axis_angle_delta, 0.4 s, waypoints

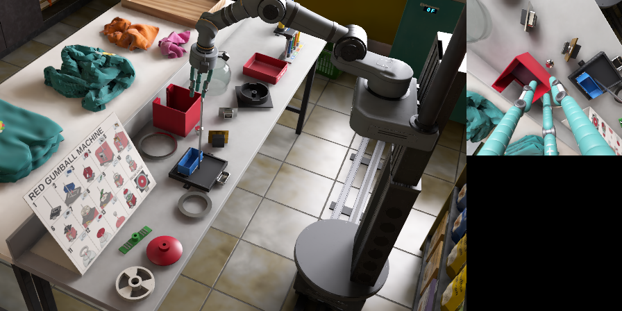R 727 -18 209, 11 -2 -99, -97 20 -11, 34. Base. Camera 278 1509 1362, 13 -72 -68, -96 -25 8

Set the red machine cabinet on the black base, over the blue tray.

position: 0.0 -2.5 -1.5; rotation: -0.12 -0.01 0.99 32.7
base: 0.0 0.0 0.0
